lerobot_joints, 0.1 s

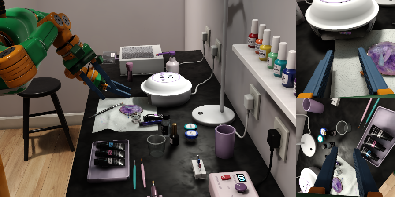R joints 101 63 -78 144 -102 91 152, 359 -164 971, 55 4 -84, -79 -29 -53, 30. L joints 59 68 -121 119 -38 -61 -56, 404 243 786, 89 0 -46, 0 -100 0, 48. Torso joints 741. Camera 441 -1157 1391, 3 91 -41, 100 -5 -4
{"right_j1.pos": 100.7, "right_j2.pos": 63.1, "right_j3.pos": -78.3, "right_j4.pos": 143.6, "right_j5.pos": -102.4, "right_j6.pos": 90.8, "right_j7.pos": 152.2, "right_grip.pos": 37, "left_j1.pos": 58.9, "left_j2.pos": 67.9, "left_j3.pos": -121.4, "left_j4.pos": 119.3, "left_j5.pos": -37.7, "left_j6.pos": -61.4, "left_j7.pos": -56.4, "left_grip.pos": 59, "t1.pos": 740.6}

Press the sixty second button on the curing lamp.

{"right_j1.pos": 100.7, "right_j2.pos": 63.1, "right_j3.pos": -78.3, "right_j4.pos": 143.7, "right_j5.pos": -102.4, "right_j6.pos": 90.8, "right_j7.pos": 152.3, "right_grip.pos": 37, "left_j1.pos": 58.8, "left_j2.pos": 67.9, "left_j3.pos": -121.4, "left_j4.pos": 119.2, "left_j5.pos": -37.9, "left_j6.pos": -61.4, "left_j7.pos": -56.3, "left_grip.pos": 59, "t1.pos": 740.6}
